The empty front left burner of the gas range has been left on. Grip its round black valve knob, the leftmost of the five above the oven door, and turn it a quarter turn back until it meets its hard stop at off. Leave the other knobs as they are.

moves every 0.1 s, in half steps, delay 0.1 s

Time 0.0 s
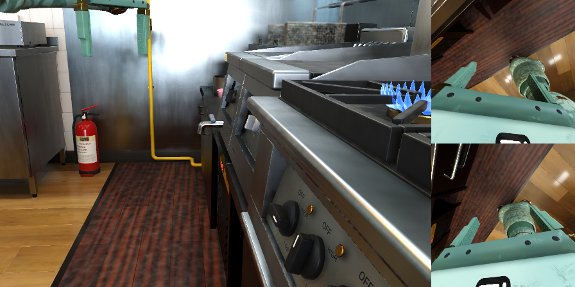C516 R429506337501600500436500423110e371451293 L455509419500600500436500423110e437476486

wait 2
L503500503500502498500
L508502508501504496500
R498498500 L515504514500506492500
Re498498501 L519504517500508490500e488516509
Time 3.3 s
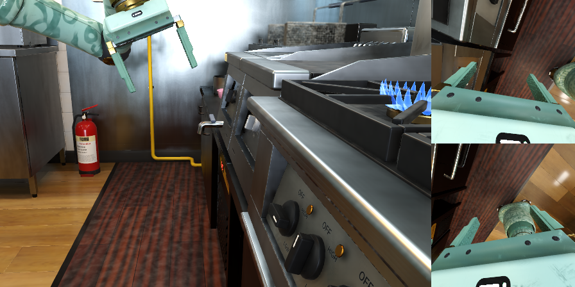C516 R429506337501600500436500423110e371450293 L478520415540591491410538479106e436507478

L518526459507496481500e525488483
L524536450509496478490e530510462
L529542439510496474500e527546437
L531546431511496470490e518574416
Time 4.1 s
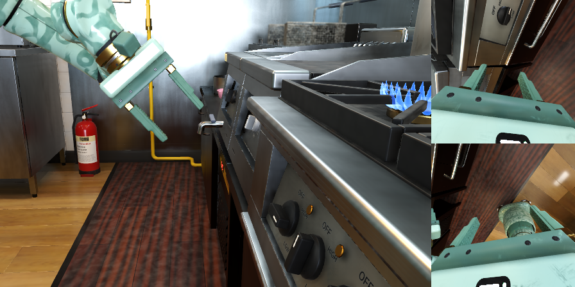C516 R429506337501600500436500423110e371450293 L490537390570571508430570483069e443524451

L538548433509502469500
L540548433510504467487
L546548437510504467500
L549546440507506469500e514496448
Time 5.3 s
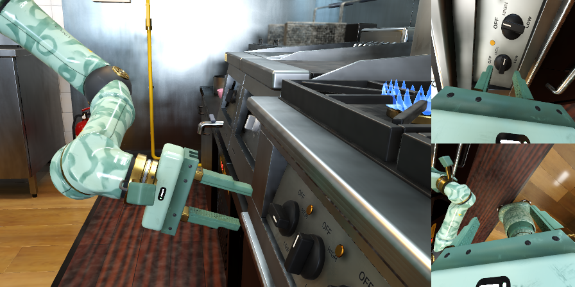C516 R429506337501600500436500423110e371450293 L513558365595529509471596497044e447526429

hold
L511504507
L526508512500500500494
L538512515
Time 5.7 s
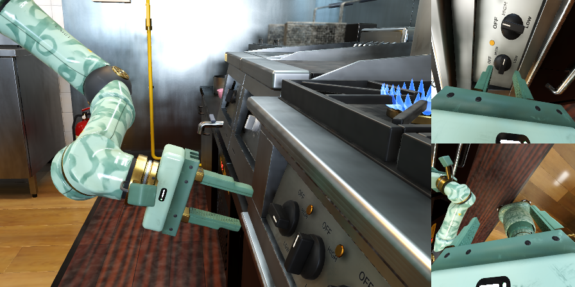C516 R429506337501600500436500423110e371450293 L515559366595529509471596497044e447525429

L544514514500500500496
L540512512
L534508506500500500496
L524506504
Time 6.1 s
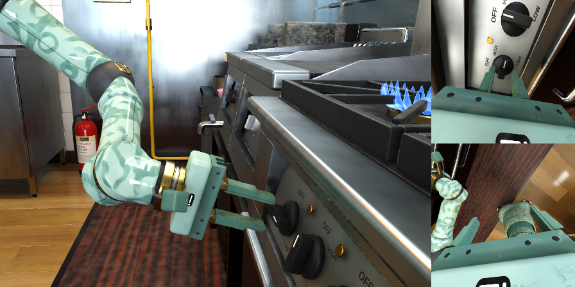C516 R429506337501600500436500423110e371450293 L523562369595529510471596497029e449524428

L516504502
L508502502
hold
L498498500
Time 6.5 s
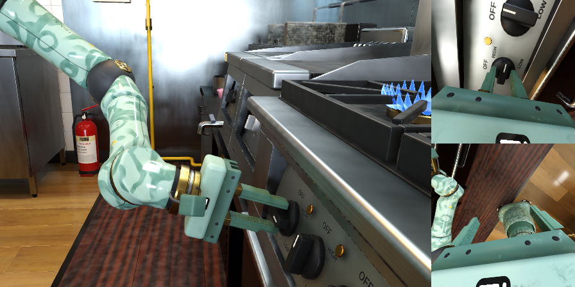C516 R429506337501600500436500423110e371450293 L527563369595529510471596497030e449523427

L498498500498500500470
hold
hold
hold
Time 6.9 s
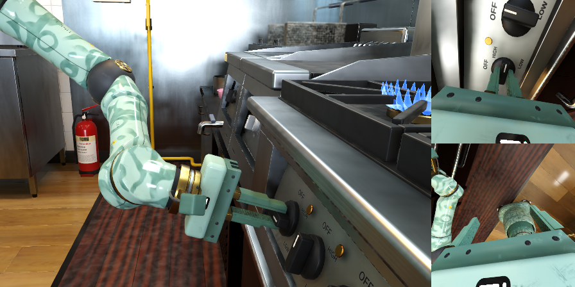C516 R429506337501600500436500423110e371450293 L527563369595529509471596497016e449523427

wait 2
L498500500484496498500
L498500500466490498500
L498500500446484495500e494510501
L500498500430480494500
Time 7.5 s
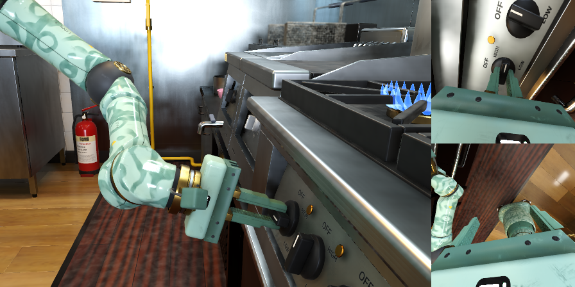C516 R429506337501600500436500423110e371450293 L527563369595529509474594479016e448525427

L500498500419476493500
L500498500415474492500
L500496500415474494500
L500496500415476494500e484518498
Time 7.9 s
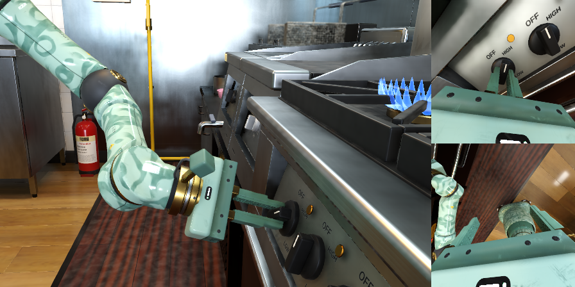C516 R429506337501600500436500423110e371450293 L527563369595528509488565425016e444530427

L500494502423478494500
L500494502435482495500
L500494502448486496500
L500494502460488497500
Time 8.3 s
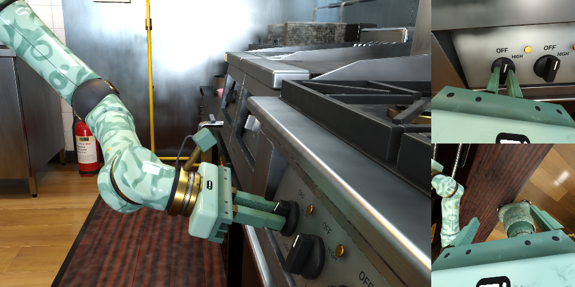C516 R429506336500600500436500423110e371450293 L527563368595528510504519402016e440533426

L500494502470492497500
L501494502480496499500
L501494502484496498500
L498498501500500500500
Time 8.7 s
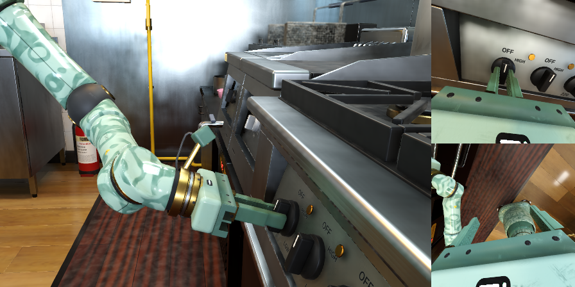C516 R429506337501600500436500423110e371450293 L527563368595529510510500400016e439535425

hold
hold
hold
L500498502
L500498502498500500524
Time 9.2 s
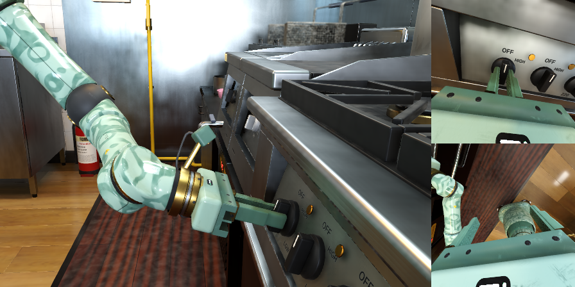C516 R429506337500600500436500423110e371450293 L527563368595529510510502401016e439535425

hold
R500498502
hold
L498500500500502500510
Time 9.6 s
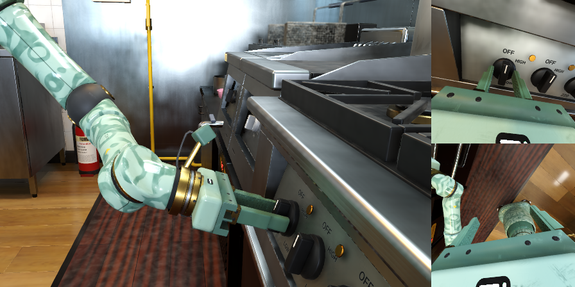C516 R429506337500600500436500423110e371450293 L527563369595529510510501401040e439535425

L490496500
L476492498500500500522
L458488494500502500500
L441482490500506500528
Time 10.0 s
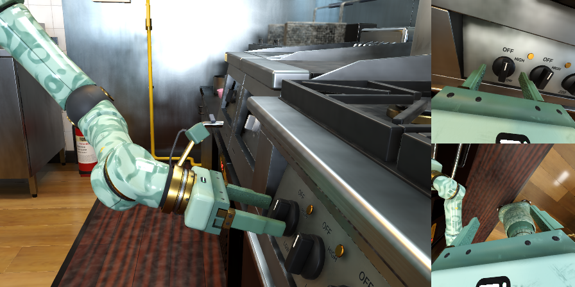C516 R429506337500600500436500423110e371450293 L522562368595529509509501400072e437536427

L430476483500514500500
L424474476500524498510e487506544
L430478475500526498500e496498544
L444484476500526500500
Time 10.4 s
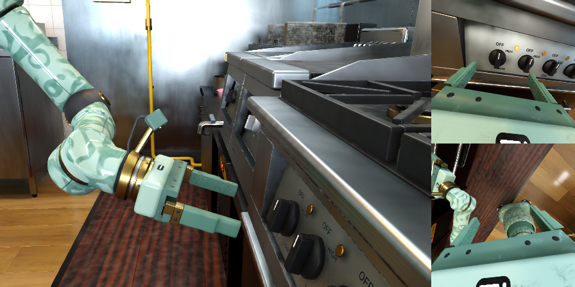C516 R429506337500600500436500423110e371450293 L506557363596528494494501400110e434538436

L461490481500522500500
L476492488500514500500
L487494493500508500500
hold
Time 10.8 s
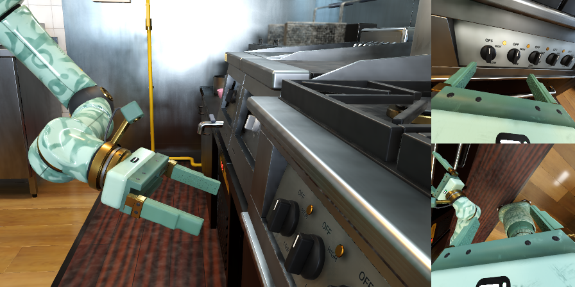C516 R429506337501600500436500423110e371450293 L500555360594529483482501402110e434537440

hold
L500500500
hold
hold
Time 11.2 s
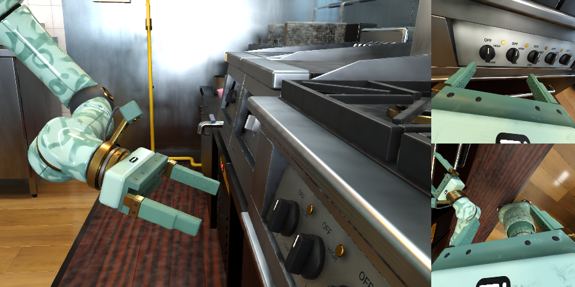C516 R429506337501600500436500423110e371450293 L500555360594529483482501402110e434537440

hold
hold
hold
hold
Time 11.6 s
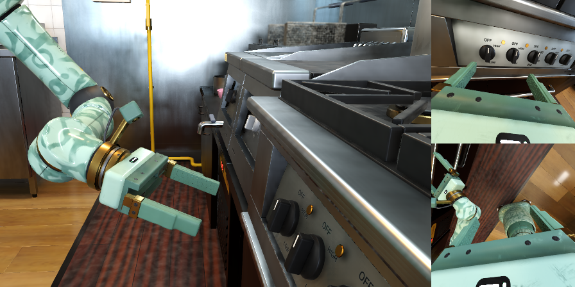C516 R429506337501600500436500423110e371450293 L500555360594529483482501402110e434537440

hold
hold
hold
hold
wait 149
done
